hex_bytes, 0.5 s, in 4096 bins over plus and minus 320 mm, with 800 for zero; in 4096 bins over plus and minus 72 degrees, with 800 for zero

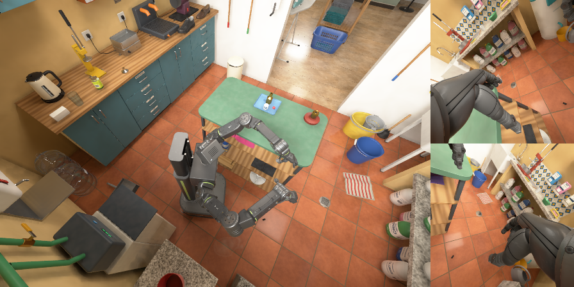R 436 1085 284, -1 100 0, 100 1 6, 32, tips 13 8 104, 13 70 105, 5 36 62, -8 34 56, -18 32 50. L 478 1085 500, 0 100 0, -96 0 28, 81, tips 13 10 103, 18 -89 104, 3 -90 105, -11 -90 102, -24 -88 86. Base. Camera 2045, 0 85 52, 100 0 0

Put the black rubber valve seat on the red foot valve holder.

7FF7FD7FF8008008009938008008008008008008008008008008008008008008008028027FE8008008000008008008008008008008008008008008008008008008008E276F63D
